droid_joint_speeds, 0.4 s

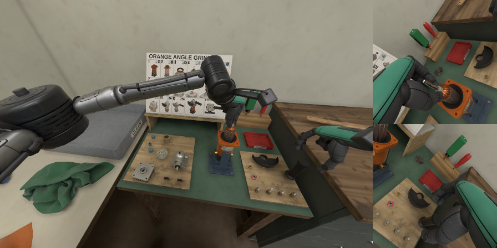R joints 74 115 -64 138 82 -52 30, 378 -365 204, -1 0 -100, 100 4 -1, 60, tips 15 9 125, 24 84 125, 6 84 126, -10 40 66, -22 39 59. L joints 98 13 -81 95 65 -66 44, 490 -155 239, 3 -7 -100, -73 67 -7, 0, tips 15 -37 124, 16 -58 125, 7 -45 63, -11 -42 56, -22 -42 51. Torso joints 225. Base. Head 0 31. Camera 155 0 515, 77 0 -64, 0 -100 0

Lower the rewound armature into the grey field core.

[0.00, 0.00, 0.00, 0.00, 0.00, 0.00, 0.00, 0.37, 0.000, 0.000, 0.000, 0.000, 0.000, 0.000, 0.000, 0.000, 0.000, 0.000, 0.000, 0.000, 0.000, 0.000, 0.000, -0.05, 0.01, -0.02, 0.02, -0.05, 0.04, 0.02, 1.00, 0.000, 0.000, 0.000, 0.000, 0.000, 0.000, 0.000, 0.000, 0.000, 0.000, 0.000, 0.000, 0.000, 0.000, 0.000, 0.000, 0.000, 0.000, 0.000, 0.00, 0.00]
